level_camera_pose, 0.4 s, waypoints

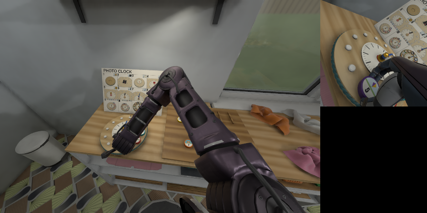R -171 514 273, 0 100 0, -37 0 93, 39, tips 13 12 104, 21 64 105, 6 64 105, -8 35 47, -18 35 43. Base. Camera 555, 0 67 74, 100 0 0
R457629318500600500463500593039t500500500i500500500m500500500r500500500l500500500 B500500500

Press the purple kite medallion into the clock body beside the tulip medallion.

R457628318500600500463500593048t500495500i500505500m499505500r500499501l500499501
